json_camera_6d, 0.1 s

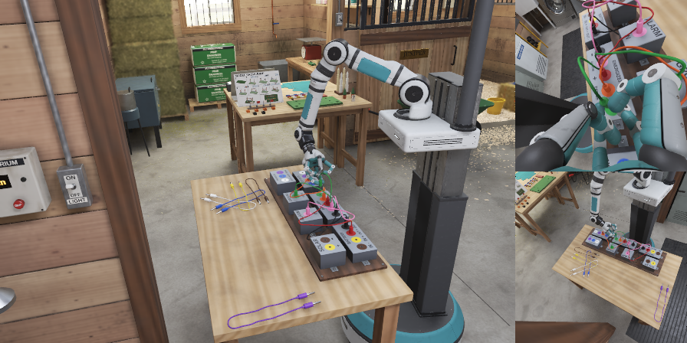R 283 37 1720, 26 85 -45, -35 52 78, 26, tips 0 28 100, 26 -8 108, 13 15 148, -11 11 147, -26 -8 108. Base. Camera 891, -5 -91 -42
{"arm": {"position": [0.283, 0.037, 1.720], "rotation": [-0.901, 0.043, -0.431, -0.349, 0.519, 0.781], "gripper": 0.026, "thumb": [0.000, 0.028, 0.100], "index": [0.026, -0.008, 0.108], "middle": [0.013, 0.015, 0.148], "ring": [-0.011, 0.011, 0.147], "little": [-0.026, -0.008, 0.108]}, "base": [0.000, 0.000, 0.000]}

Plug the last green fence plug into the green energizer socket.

{"arm": {"position": [0.284, 0.043, 1.723], "rotation": [-0.900, 0.044, -0.433, -0.349, 0.521, 0.779], "gripper": 0.012, "thumb": [0.000, 0.028, 0.100], "index": [0.026, -0.008, 0.108], "middle": [-0.001, 0.011, 0.143], "ring": [0.002, 0.010, 0.142], "little": [-0.026, -0.008, 0.108]}, "base": [0.000, 0.000, 0.000]}
